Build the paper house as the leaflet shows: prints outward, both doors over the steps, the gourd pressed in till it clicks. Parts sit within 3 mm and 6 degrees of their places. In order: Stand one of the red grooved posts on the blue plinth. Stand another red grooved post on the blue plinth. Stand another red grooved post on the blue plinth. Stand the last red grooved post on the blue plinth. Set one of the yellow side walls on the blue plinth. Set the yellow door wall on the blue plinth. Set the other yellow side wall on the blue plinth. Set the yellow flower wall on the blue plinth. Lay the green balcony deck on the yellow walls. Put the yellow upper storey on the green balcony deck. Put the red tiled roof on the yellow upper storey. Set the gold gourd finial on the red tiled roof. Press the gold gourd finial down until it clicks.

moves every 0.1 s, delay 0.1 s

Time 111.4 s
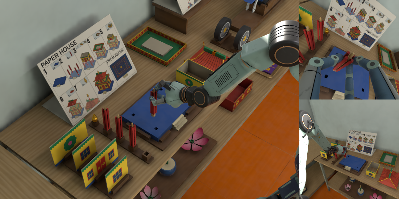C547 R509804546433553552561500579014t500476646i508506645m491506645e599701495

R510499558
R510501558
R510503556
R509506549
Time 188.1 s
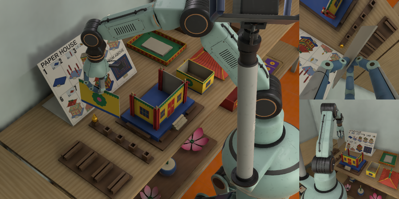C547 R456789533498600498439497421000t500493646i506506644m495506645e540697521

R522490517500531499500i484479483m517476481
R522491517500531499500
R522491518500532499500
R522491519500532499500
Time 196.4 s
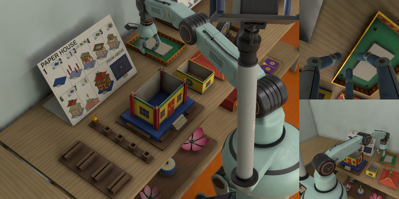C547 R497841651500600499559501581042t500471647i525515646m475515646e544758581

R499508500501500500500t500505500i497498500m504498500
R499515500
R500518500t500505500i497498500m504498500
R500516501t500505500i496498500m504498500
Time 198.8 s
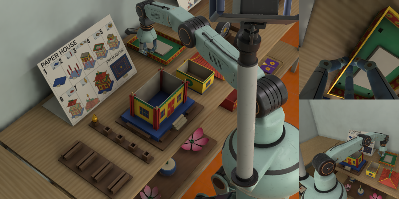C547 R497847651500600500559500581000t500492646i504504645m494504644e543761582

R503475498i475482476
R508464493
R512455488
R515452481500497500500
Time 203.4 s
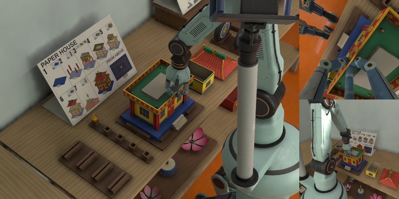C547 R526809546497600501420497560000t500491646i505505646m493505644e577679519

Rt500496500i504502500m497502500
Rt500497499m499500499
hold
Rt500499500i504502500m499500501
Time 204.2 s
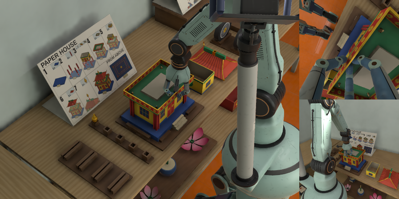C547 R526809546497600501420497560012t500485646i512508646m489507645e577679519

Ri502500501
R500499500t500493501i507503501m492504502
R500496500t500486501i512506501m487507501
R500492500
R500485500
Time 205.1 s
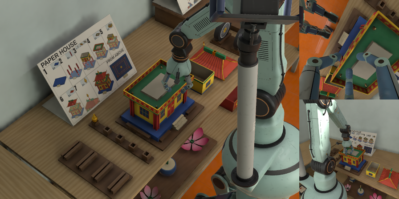C547 R527799548496600501420496560041t500471647i525514647m475514647e584677514

R506487542499500499500
R508492553
R509496559500501499500
R510501562501501498500
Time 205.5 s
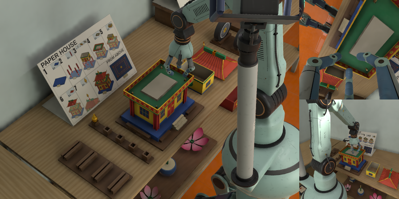C547 R530795566497600499420498560042t500471647i525514647m475514647e581678517

R510506562
R510511561
R509516560501500499500
R508524557501501498500
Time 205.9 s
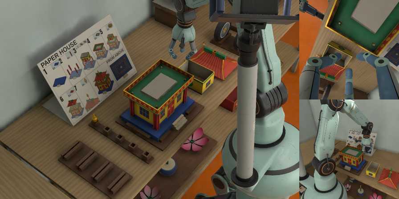C547 R534799596498600499420499560042t500471647i525514647m475514647e571685536

R508532553
R507538542
R505543530
R502541517
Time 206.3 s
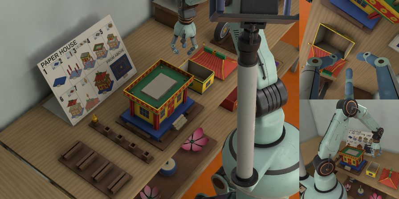C547 R537815615500600499421501561042t500471647i525514647m475514647e565696555

R501534507
R500522501
R500512499
R499505500500500500500
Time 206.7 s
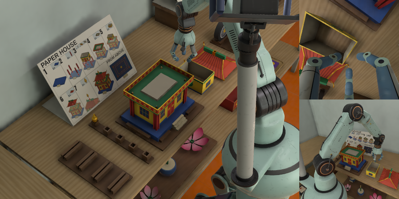C547 R538825617500600500421500561042t500471647i525514647m475514647e563701560

hold
R500500500
hold
R500501500t500506500i495497500m504498500
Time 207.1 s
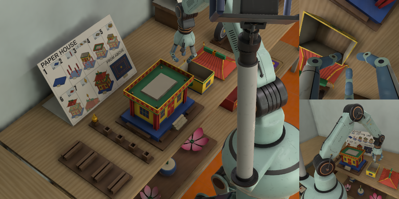C547 R538825617500600499421500561042t500471647i525514647m475514647e563702560

R500508500
R500516500t500506500i495497500m504498500
R500521500501500499500t500506500i495497500m504497500
R500521500t500506500i495497500m504497500
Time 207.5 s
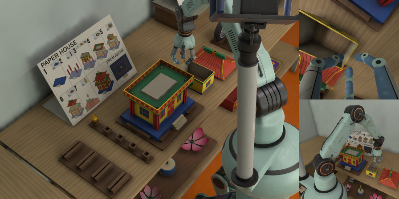C547 R538831617501600500421500561029t500479647i519511647m479512647e561705563

R500518500500500500500t500506500i495497500m504497500
R500514500t500506500i495497500m505498500
R500508500t500506500i495497500m505498500
R500502500t500506500i494497500m505498500
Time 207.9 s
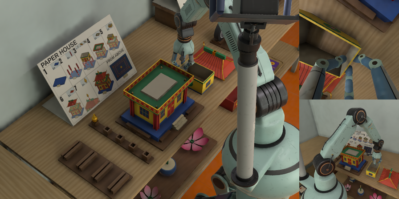C547 R538837617501600500421501561015t500486647i513508647m485509647e560708565

Rt500506500i494496500m505497500
Rt500506500i494496499m505497500
Rt500501500i494496499m505497500
Rt500500499i497498499m505497500
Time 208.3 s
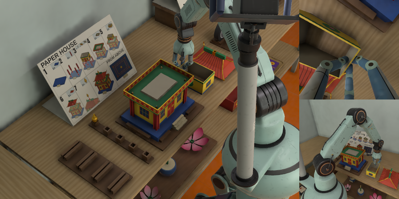C547 R538837617501600500421500561005t500490648i508506648m490507647e560708565

Rm506496499
Rt500503499i497497499m504497499
Rt500514494i486490491m512492492
Rt500523487i474484480m522486482
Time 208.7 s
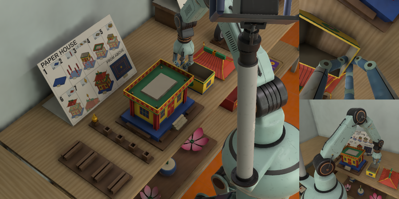C547 R538837617501600500421500561001t500490648i506505648m493505647e560708565

Rt500528481i468480470m530482472
Rm529482473
Rm529482473
hold
R500499500
R500496500
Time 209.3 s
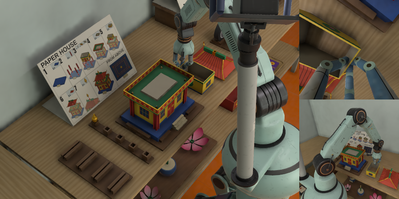C547 R538837617501600500421500561000t500492647i504505647m494505646e560708565

R500491500
R500479500
R500467500
R500453498
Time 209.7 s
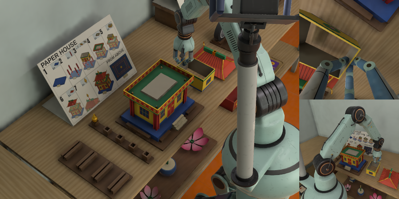C547 R538828617500600500421500561000t500492647i504505647m494505646e562703561

R499443497500501500500
R498439494500506500500
R497440492499513500500
R495444489499521499500
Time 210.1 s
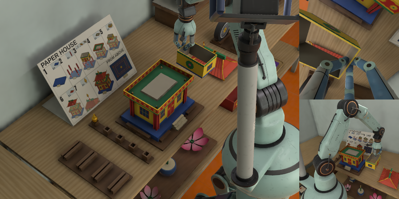C547 R537803615500600500427500568000t500492647i504505647m494504646e568692549

R494448487499528499500
R493456484498532499500
R492462481498532500500
R491468477499532500500
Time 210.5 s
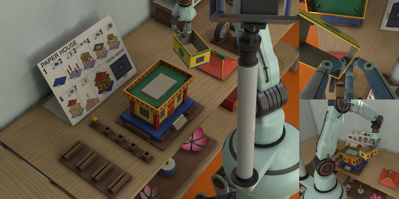C547 R534785609501600499459501591000t500492647i504505647m494504646e571687541

R490473473499532500500
R489480469498532500500
R487488466498531500500
R485498462499532500500
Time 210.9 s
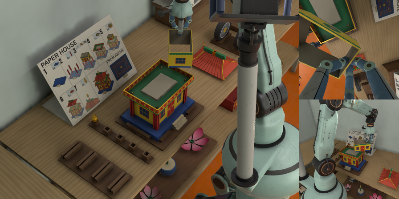C547 R529774594500600498512502599000t500492647i504505647m494504646e575681528

R485508459499532500500
R486518459499530501500
R486526463499526501500
R490528473499518501500
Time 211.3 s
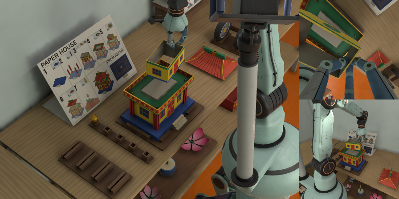C547 R523781577499600497554503584000t500492647i504505647m494504646e577679522

R494525485499510501500
R498518494
R499510498
R500504499
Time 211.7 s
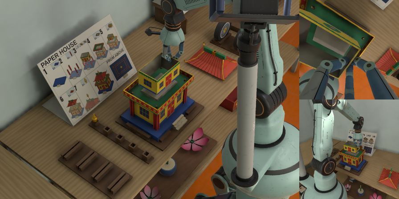C547 R521789573498600497561504579000t500492647i504505647m494504646e575680523

hold
hold
R500506500
R500511500501499500500
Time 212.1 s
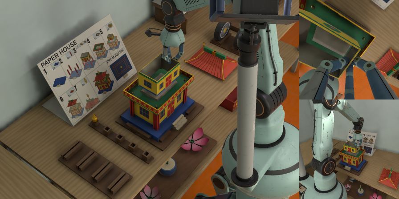C547 R521790573498600497561504579000t500492647i504505647m494504646e575680523

R500512500
R500511500
R500510500
R500508500
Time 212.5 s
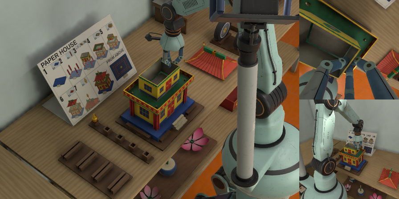C547 R521795573498600498560503580000t500492647i504505647m494504646e574681525

R500507500
R500506500
hold
hold
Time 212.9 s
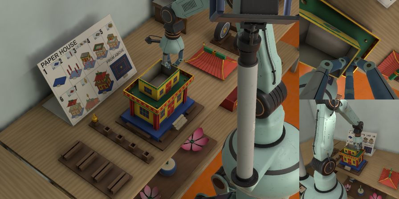C547 R521797573498600498560503580000t500492647i504505647m494504646e572682526

Rt500520487i476484480m523486481
Rt500507497i491494495m509495495
Rt500499500i501500500m499500500
Rt500497500i503501500m498501500
R500501500t500496499i504502499m496502499
Rt500493499i507503499m494503499
Ri507503499m495502500
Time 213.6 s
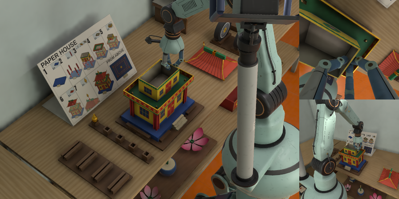C547 R521798573498600498560503580007t500487647i508507647m491506646e572682526

Rt500498500i505501500m496501501
hold
hold
R500496500t500488500i511506500m489506500
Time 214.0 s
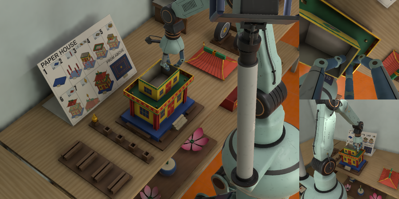C547 R521798573498600498560503580016t500483647i514508646m487508647e572682526

R500491500t500478500i519511500m481511500
R500484500t500481500
R500478500m489506500
R500476500
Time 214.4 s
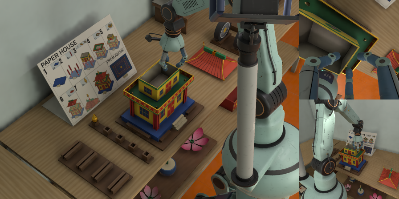C547 R521792573498600498560503580055t500463647i530517646m470517647e575680523

R501478501
R505485507
R511492514500500499500
R519502524
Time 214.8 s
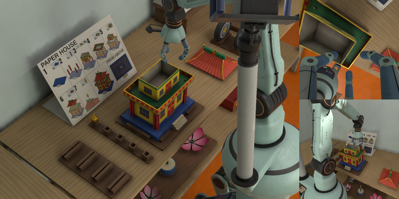C547 R523784575498600498560503580060t500462647i533519646m467519647e577679522

R527510532501500499500
R533516538
R536520543502500498500
R537523544
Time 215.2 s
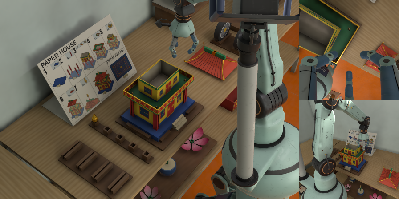C547 R535789589499600498560502580060t500462647i533519646m467519647e576681529

R536525543502500498500
R535526542503500498500
R535527542503500498500
R535529542503500498500
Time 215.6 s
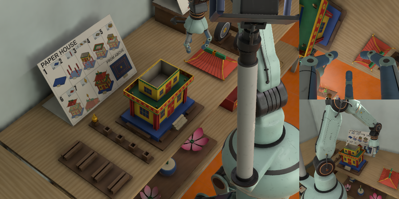C547 R551800608501600501560499580060t500462647i533519646m467519647e574687543

R535530541503500498500
R534531541
R533531539502500499500
R529531535502500499500
